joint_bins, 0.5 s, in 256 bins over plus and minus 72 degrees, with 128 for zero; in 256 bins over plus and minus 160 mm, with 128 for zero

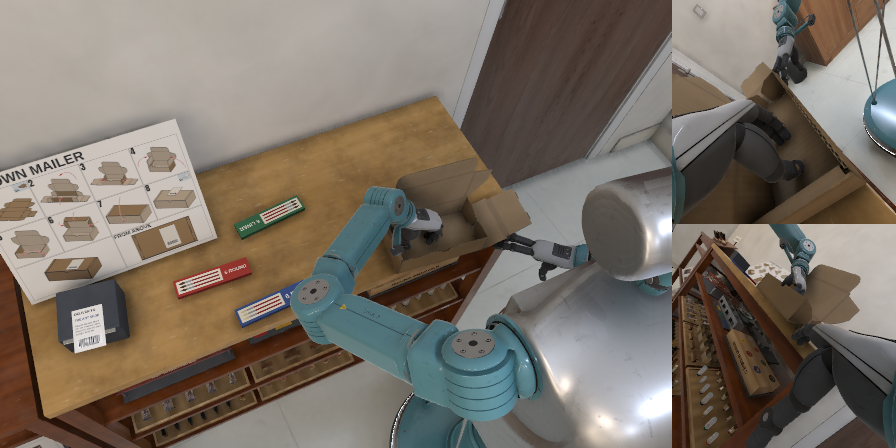R joints -23 28 -10 105 98 -26 -89, 320 -173 743, 36 35 -86, 61 61 50, 96, tips 15 -34 109, 21 126 111, 5 126 111. L joints 59 30 -76 87 85 -55 -49, 434 54 817, 0 0 -100, 8 100 0, 37, tips 17 -19 124, 21 -71 124, 4 -72 125. Torso joints 327. Base. Camera -40 516 1964, 45 -23 -87, -40 -91 3

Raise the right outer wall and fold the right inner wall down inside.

135 141 125 138 121 122 148 255 128 135 132 128 113 136 127 113 135 128 128 128 128 128 128 128 56 128 128 128 128 128 128 128 128 128 128 128 128 128
